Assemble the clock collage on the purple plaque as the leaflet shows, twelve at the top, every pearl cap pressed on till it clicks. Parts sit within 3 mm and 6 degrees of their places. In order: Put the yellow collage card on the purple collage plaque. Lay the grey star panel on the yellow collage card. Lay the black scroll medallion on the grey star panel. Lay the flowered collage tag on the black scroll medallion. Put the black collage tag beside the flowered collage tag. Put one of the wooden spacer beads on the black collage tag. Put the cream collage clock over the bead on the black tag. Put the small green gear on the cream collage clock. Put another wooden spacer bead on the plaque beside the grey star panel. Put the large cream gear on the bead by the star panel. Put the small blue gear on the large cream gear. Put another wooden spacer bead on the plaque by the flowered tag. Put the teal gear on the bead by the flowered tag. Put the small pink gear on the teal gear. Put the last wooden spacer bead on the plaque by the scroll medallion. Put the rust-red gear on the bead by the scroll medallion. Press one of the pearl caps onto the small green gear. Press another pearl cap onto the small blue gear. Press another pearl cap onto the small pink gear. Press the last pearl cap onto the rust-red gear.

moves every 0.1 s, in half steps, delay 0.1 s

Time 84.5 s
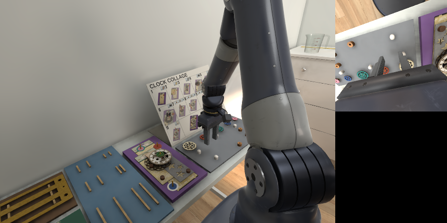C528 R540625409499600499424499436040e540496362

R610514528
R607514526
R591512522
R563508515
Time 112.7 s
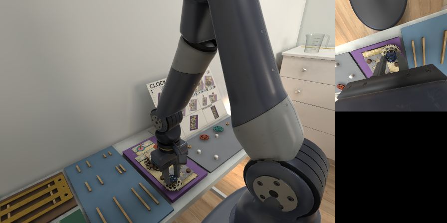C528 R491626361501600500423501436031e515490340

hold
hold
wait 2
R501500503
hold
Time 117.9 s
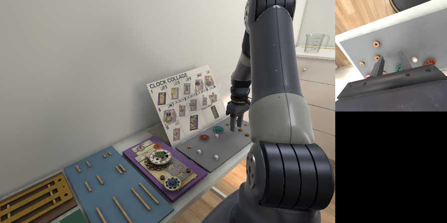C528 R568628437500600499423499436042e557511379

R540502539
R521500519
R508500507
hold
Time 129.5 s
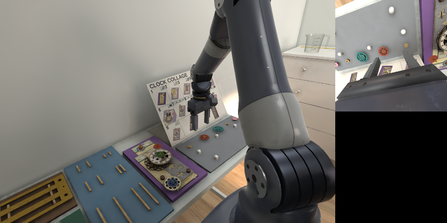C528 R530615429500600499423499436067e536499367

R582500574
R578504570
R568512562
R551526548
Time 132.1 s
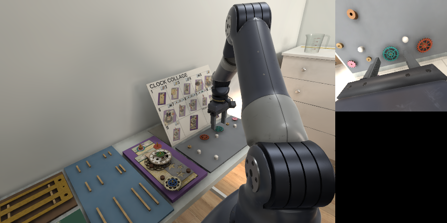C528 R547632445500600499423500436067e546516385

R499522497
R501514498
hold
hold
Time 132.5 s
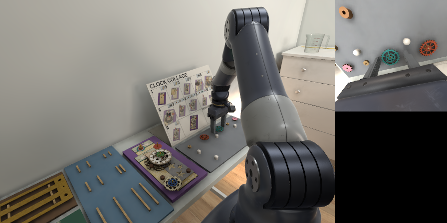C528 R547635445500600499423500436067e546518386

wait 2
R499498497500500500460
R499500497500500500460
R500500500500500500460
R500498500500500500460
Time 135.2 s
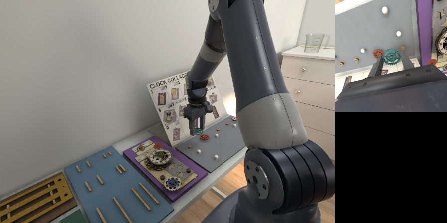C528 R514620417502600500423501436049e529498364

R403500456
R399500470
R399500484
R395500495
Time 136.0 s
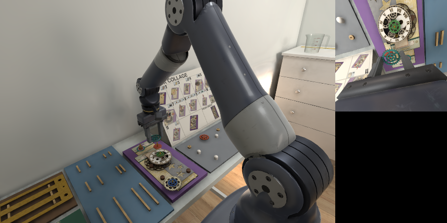C528 R469621412502600499423501436049e506506363

R421516513
R452524507
R480526503
R497516501
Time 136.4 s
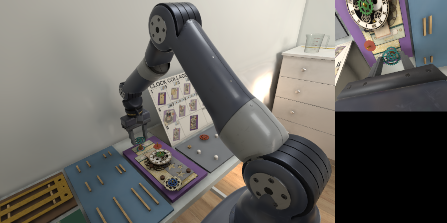C528 R457626415501600500423500436049e498513366

hold
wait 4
R503498499
R504498500
hold
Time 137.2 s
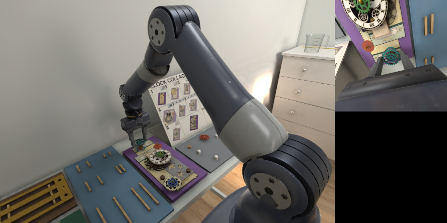C528 R457626415501600500423500436049e498514366

hold
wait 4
R501502498
R501506498
R503508499
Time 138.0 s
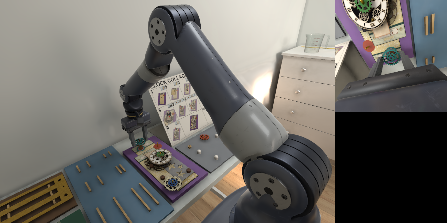C528 R457627415501600500423500436049e498514366

R503508499
R503508499
R501510498
R501512498
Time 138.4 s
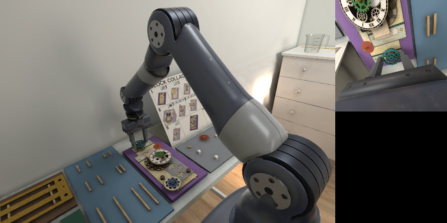C528 R457629415501600500423500436049e498515367

R503514499
R503510499
R503504499
R501502498
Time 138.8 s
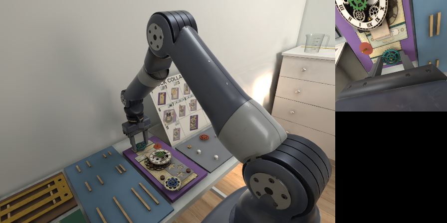C528 R457632415501600500423500436049e497516368

hold
hold
R501500498500498500511
hold
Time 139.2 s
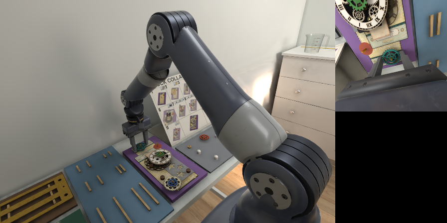C528 R457632415501600500423500436053e497516368

hold
hold
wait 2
R503490499
R503474499
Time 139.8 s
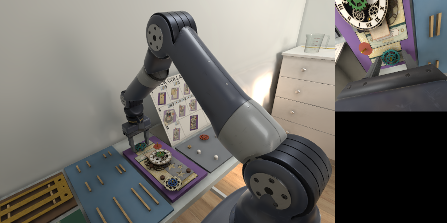C528 R457631415501600500424500435060e497516368

R503452499
R505428499
R524428498
R554450494
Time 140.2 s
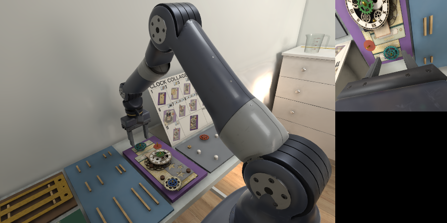C528 R459618414501600500424500435060e502509363

R581476491
R602494487
R613504488
R615506492
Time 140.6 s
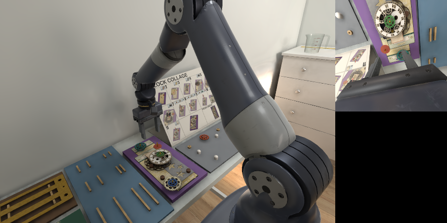C528 R477616412500600500424500435060e513501360

R615506501
R610508512
R609510527
R604510539
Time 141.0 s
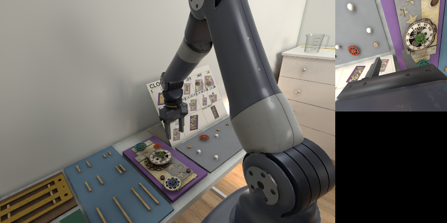C528 R501618413500600500424500435060e525498362

R601510548
R595510559
R591512566
R586512567
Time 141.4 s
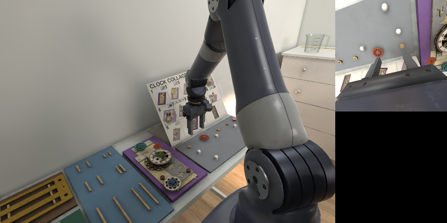C528 R525621427500600499424499435060e535502370

R587512570
R586510567
R587510570
R587512570
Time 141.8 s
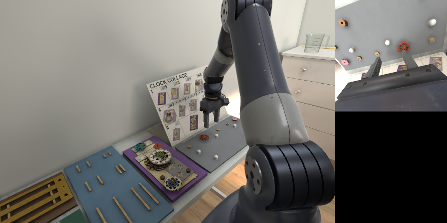C528 R544623442500600499424499435060e544510379

R588512571
R588510568
R584510566
R582512565
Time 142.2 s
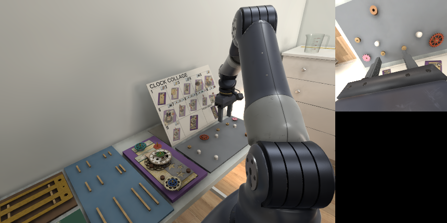C528 R561626456500600499424499435060e554522388

R566508554
R546504536
R526502519
hold
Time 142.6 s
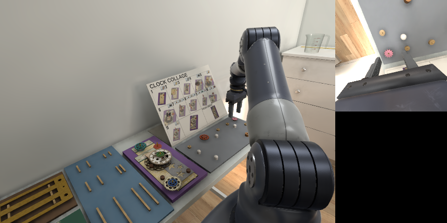C528 R575628467500600499424499435060e560532393

R500498500
hold
hold
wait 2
R497498498
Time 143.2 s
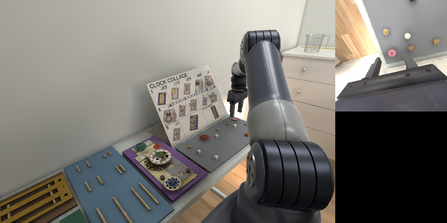C528 R575628467500600500424500435060e560532393

hold
hold
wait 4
R498508499500502500482
R497518498
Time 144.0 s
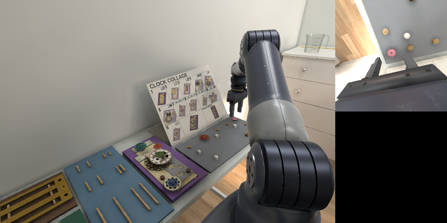C528 R574628467500600500424500436060e560533393

R498526496
R499528497
R501522498
R501512498
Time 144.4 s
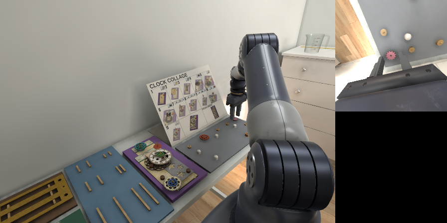C528 R574634467500600499423500436042e560536395

R499506497
hold
hold
hold
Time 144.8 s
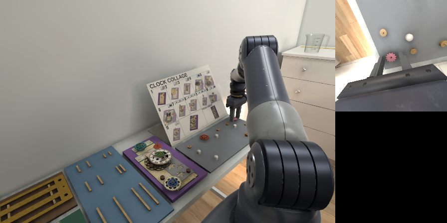C528 R574635467500600500423500436042e560536395

R499498497500500500460
R499498497500500500460
R500498500500500500464
hold
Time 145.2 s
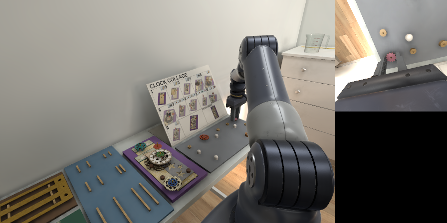C528 R574635467500600499423500436028e560536395

hold
R499498497
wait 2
R501482498
R499462497
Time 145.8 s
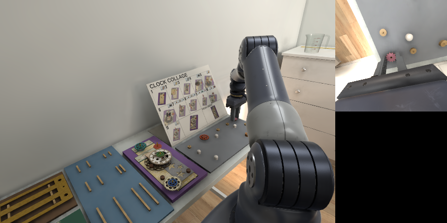C528 R574632467500600499423500436027e560536395

R494440494
R483430486
R460446466
R437472446
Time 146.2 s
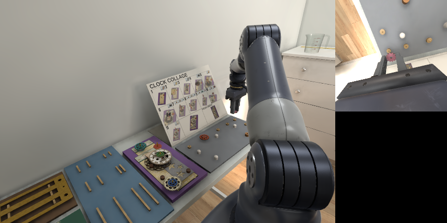C528 R570622464500600500423500436027e557525390

R420486434
R415494431
R412498429
R413498427
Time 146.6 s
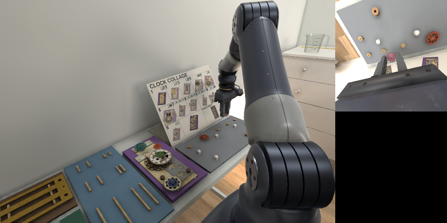C528 R551620449501600500423500436027e547512381

R411498426
R414498428
R414498428
R413498430
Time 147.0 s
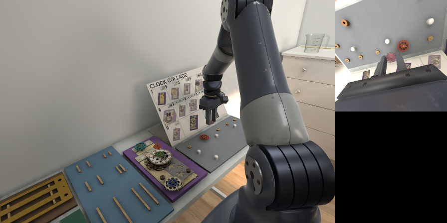C528 R530620431501600500423500436027e538504373

R412498429
R410498432
R404498438
R402500446
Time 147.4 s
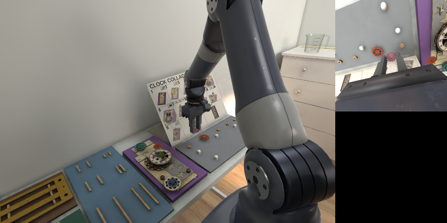C528 R509620417501600500423501436027e528499365

R397500458
R392498471
R391500486
R389500497
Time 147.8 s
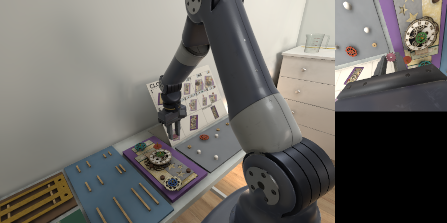C528 R485620412501600499423501436027e516501362

R390500504
R393502510
R401508513
R412514510
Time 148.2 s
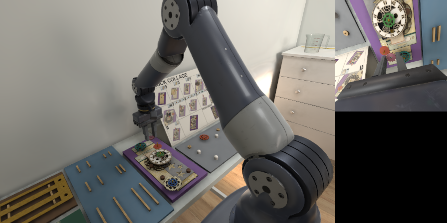C528 R464621414501600499423501436027e504508364

R444522505
R477528503
R495518501
hold
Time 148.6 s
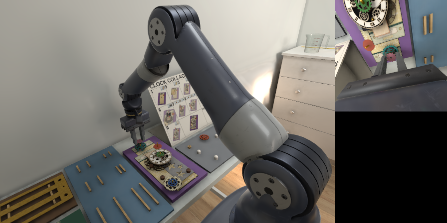C528 R456626415501600499423500436027e498514366

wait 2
R503500499
hold
R504500500
R507500499
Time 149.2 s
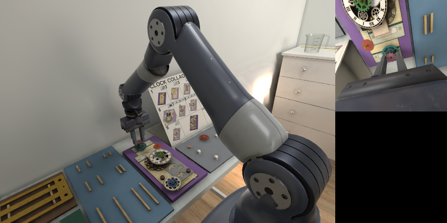C528 R456626415501600499423500436027e498514366

hold
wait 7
R500496500
hold
R501498498
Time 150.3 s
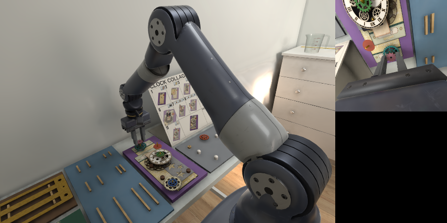C528 R457626415501600499423500436027e498514366

hold
hold
R504502498
R503506495
R502508497
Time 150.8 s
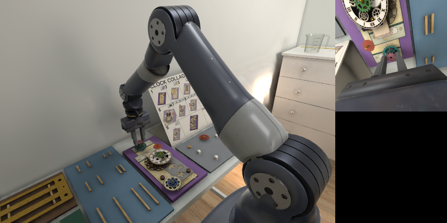C528 R457627415501600499423500436027e498514366

R501508498
R503508499
R503508499
R503508499
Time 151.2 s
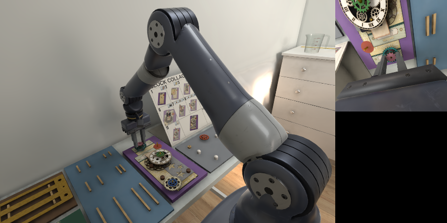C528 R457629415501600499423500436027e498515367

R503508499
hold
R501502498
hold
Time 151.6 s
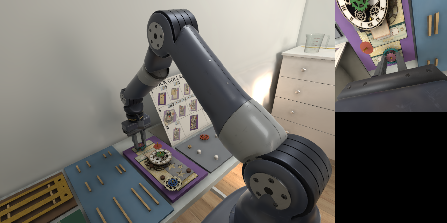C528 R457630415501600499423500436027e497516367

hold
hold
R503500499500500500511
hold
hold
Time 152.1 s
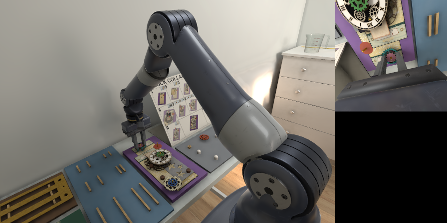C528 R457631415501600499423500436037e497516368

hold
hold
hold
R503490499
R505474499
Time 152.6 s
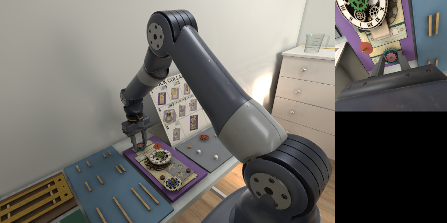C528 R457629415501600499423500436038e497516367

R524462495
R553460489
R581470484
R601486480
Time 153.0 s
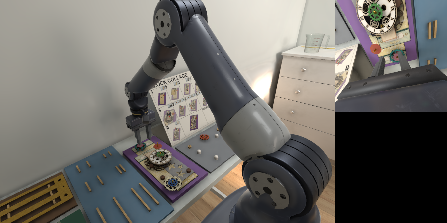C528 R467623412501600500423500436038e505507364

R613496479
R612498481
R615500485
R618500491
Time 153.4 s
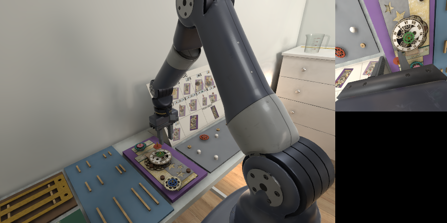C528 R492622408500600499423500436038e518499361

R617500500
R615500508
R616500518
R611500527
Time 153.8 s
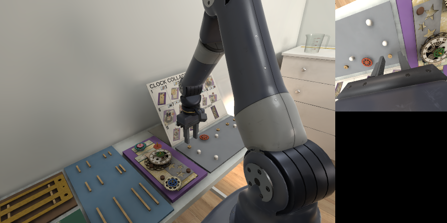C528 R520623411500600499423500436038e530497362

R613502532
R612502538
R610500542
R610500542
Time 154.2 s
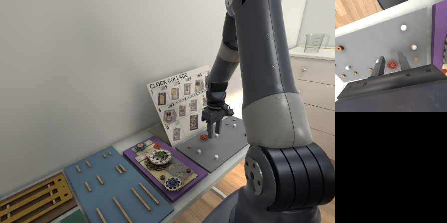C528 R542623418500600499423499436038e543498366

R605502542
R607502543
R606502540
R604504539
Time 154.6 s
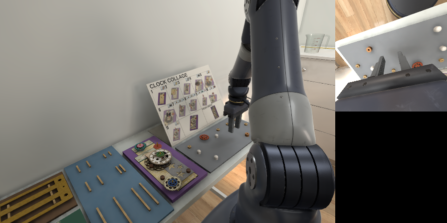C528 R565623427500600499423499436038e555503371

R582512530
R549522519
R521520507
hold
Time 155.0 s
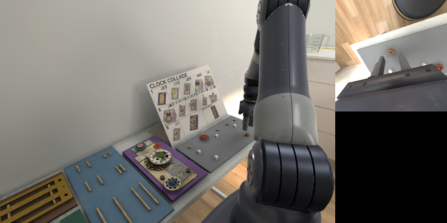C528 R578627432500600499423499436038e562509376

hold
R500498500
hold
hold
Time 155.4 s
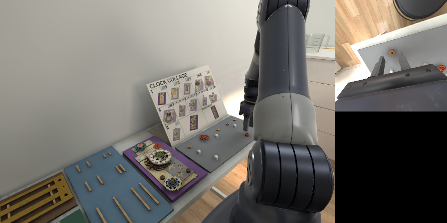C528 R578627432500600499423500436038e562509376

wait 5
R497500498
hold
R498498499
hold
hold
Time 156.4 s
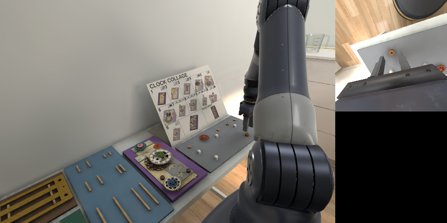C528 R577627432500600499423500436038e561509376

R499510497500498500492
R498520496
R498528496
R498530496
